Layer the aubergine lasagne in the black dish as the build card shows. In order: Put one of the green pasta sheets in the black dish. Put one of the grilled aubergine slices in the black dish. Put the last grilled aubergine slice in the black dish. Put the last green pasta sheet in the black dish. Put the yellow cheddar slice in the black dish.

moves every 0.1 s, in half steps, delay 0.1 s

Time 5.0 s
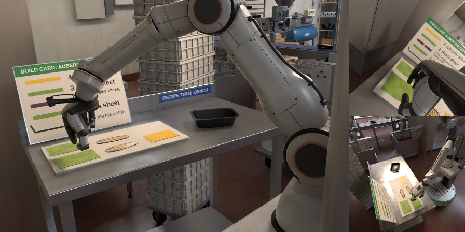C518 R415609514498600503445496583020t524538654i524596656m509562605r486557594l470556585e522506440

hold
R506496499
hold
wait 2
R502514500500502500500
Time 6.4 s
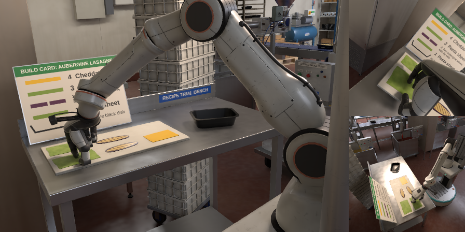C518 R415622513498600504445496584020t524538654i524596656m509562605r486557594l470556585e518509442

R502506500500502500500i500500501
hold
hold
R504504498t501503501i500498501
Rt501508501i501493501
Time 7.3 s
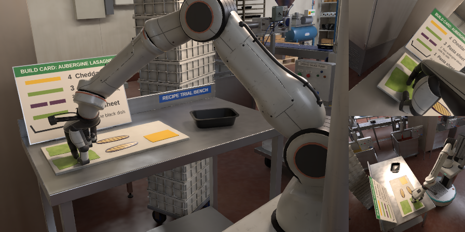C518 R415622513497600504446495584006t524547655i525587656m509562605r486557594l470556585e518509442

Rt501500498i501493498m500500498r500500498l500500499
Rt502505495i503484495m500499495r500500496l500500496
Rt502512492i504478491r500500496l501500496
Rt502514494i503484493m500500495r500500496l501501496
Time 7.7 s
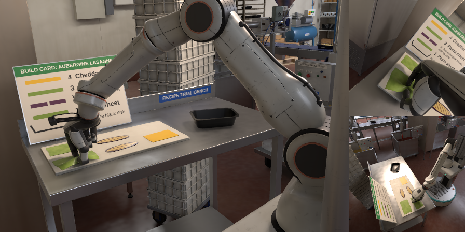C518 R415623513498600504446496584000t525551652i526580654m509561603r486557592l470556583e518510442

Rt501511496i502489496m500500495r499500496l501501496
Rt500509497i501491497r499500496
Rt500508498i500492498m500500496r500501496l500501497
Rt500505499i500494499m500500496r500501496l500501497
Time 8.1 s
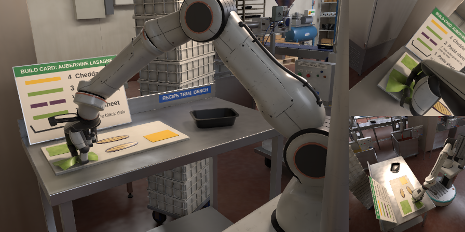C518 R415623513498600504446496584000t526553652i528575653m509561596r486557586l470557578e518510442

Rt500503500i501496500m500500496r500501496l500501497
Rt500504499m500501496r500501496l500501497
Ri500496499
R502500500m500502498r499502498l500501498
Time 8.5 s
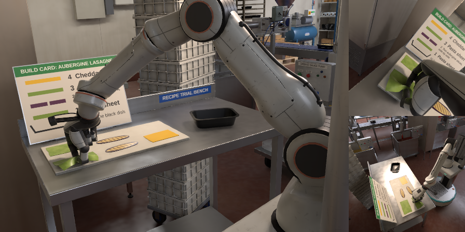C518 R415622513498600504446496584000t525552654i527575655m509562591r486558581l469559573e518509442

R504492500t500504499m500502499r499502499
R504482502m500502499r499502499
R504474500i501496499r500502499
R502470500
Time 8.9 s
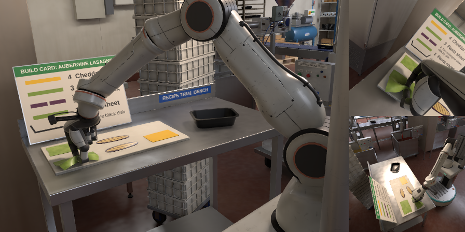C518 R415621513498600504446496584000t525552654i527575656m509564589r486560580l469559572e518509442

R502468500
R502476500t500505498
Ri500496498
hold
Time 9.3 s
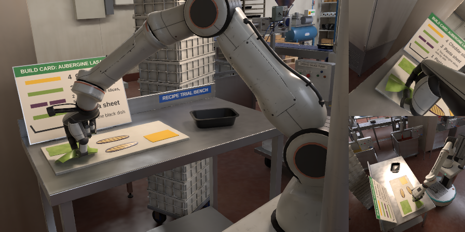C518 R415615513498600504446496584000t525552655i527575656m509564589r486561579l469559572e520507440

hold
hold
R502494500
R504476504
R509454505
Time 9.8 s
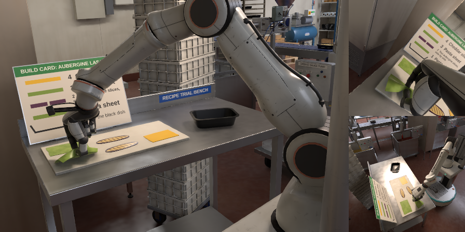C518 R415614513498600504446496584000t525552655i527575656m509564589r486561579l469559572e521507440

R513428509
R522414514500502500500
R540418532500504500500
R559436548500506500500
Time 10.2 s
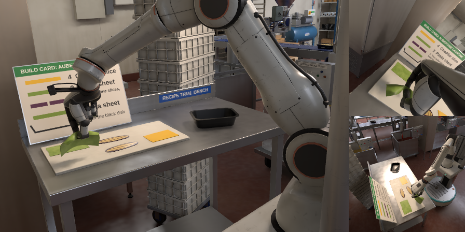C518 R420597517498600504447495585000t525552655i527575656m509564589r486561579l469559572e527502438

R577462560500508500500
R585486565500508500500
R586498567500508500500
R586498569502508500500
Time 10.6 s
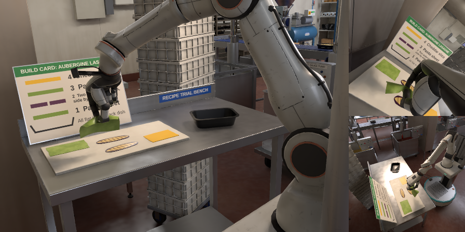C518 R437593531497600504452495588000t525552655i527575656m509564589r486561579l469559572e536498440

R588498569502508500500
R588500567502508500500
R586498569502508500500
R586500569502510500500
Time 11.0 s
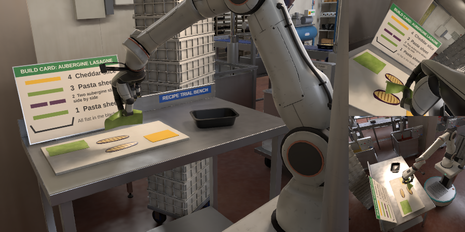C518 R453593545497600505457494590000t525552655i527575656m509564589r486561579l469559572e541497442

R586500569502510500500
R586498567502508500500
R586498567504508500500
R586498567502508500500
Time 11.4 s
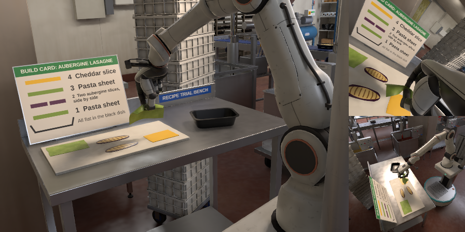C518 R472593560497600506463493592000t524552655i527575656m509564589r486561579l469559572e546497446

R586498567502508500500
R586498567504508500500
R586498567504508500500
R586500567502510500500
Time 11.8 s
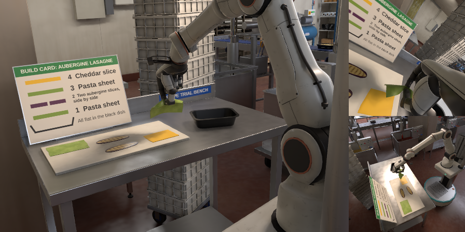C518 R493593577497600508469492595000t524552655i527575656m509564589r486561579l469559572e551499453

R586500567502510500500
R586500567504508500500
R586498567504508500500
R586498567502508500500
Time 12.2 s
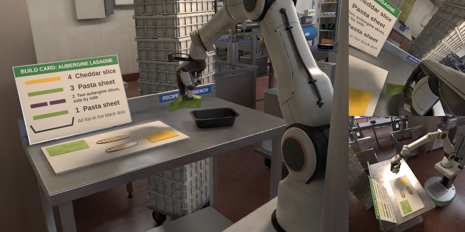C518 R512593592498600509475491596000t524552655i527575656m509564589r486561579l469559572e555503461

R581498566502508500500
R577498560504508500500
R566498551504508500500
R557498542504506500500
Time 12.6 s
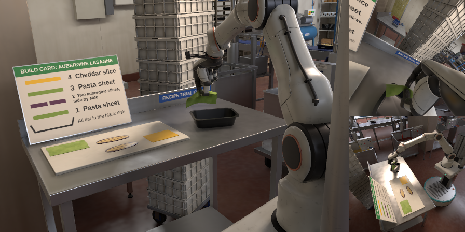C518 R529593606498600509480490598000t524552655i527575656m509564589r486561579l469559572e559508470

R541498530504504500500
R528498521502504500500
R513496511
hold
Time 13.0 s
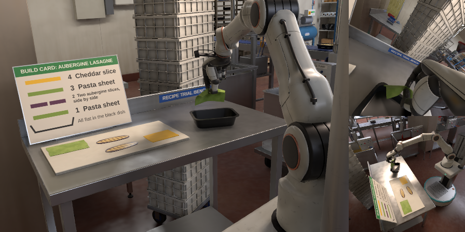C518 R535594612498599510483490598000t524552655i527575656m509564589r486561579l469559572e561511474

hold
R500498496502500500500
hold
hold
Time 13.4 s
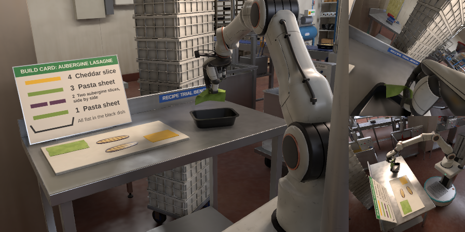C518 R535593612498599511483489598000t524552655i527575656m509564589r486561579l469559572e561511473

hold
hold
R498498496
R497498494
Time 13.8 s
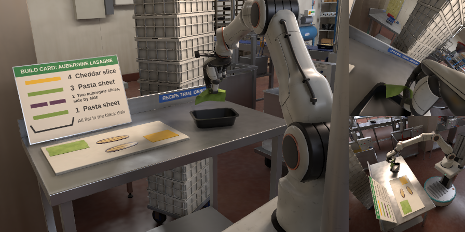C518 R535593612498599511483489598000t524552655i527575656m509564589r486561579l469559572e561511473

hold
hold
hold
hold
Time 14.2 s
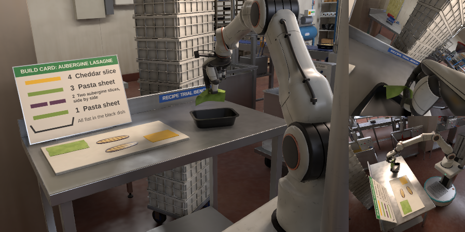C518 R535593611498599511483489598000t524552655i527575656m509564589r486561579l469559572e561511473

hold
hold
hold
hold
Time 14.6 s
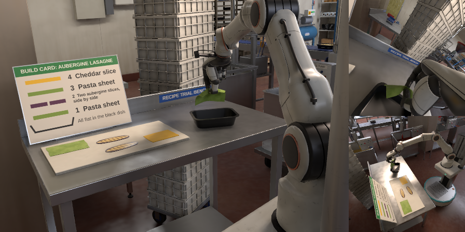C518 R535593611498599511483489598000t524552655i527575656m509564589r486561579l469559572e561511473

hold
hold
hold
hold
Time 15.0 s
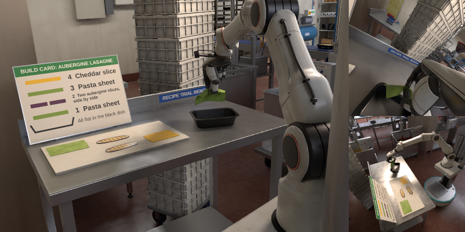C518 R535594611498599511483489598000t524552655i527575656m509564589r486561579l469559572e561511473

hold
hold
hold
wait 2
R500512496
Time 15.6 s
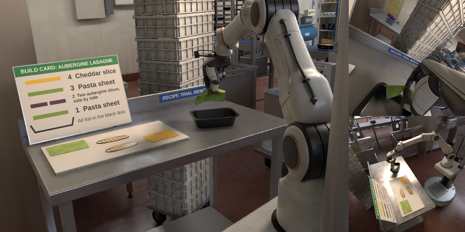C518 R535594611498599511483489598000t524552655i527575656m509564589r486561579l469559572e561511473

R500528496500502500500
R502540496
R504542496500504500500
R504546496
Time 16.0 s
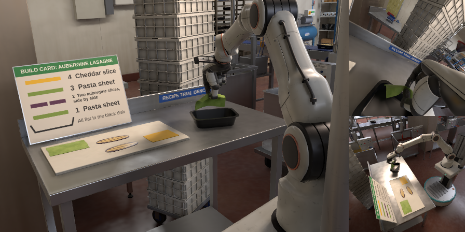C518 R535600611498599510484489598000t524552655i527575656m509564589r486561579l469559572e561512474

R501544494502502500500
R501540490502502500500
R501536488500504500500
R501526488
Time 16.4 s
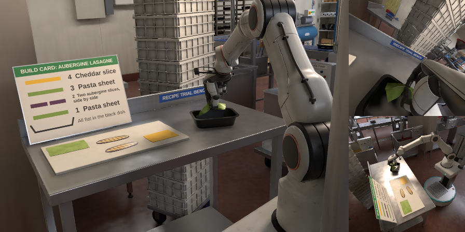C518 R535610610498599511486489598000t524552655i527575656m509564589r486561579l469559572e560513475

R503516488
R501506492
hold
hold
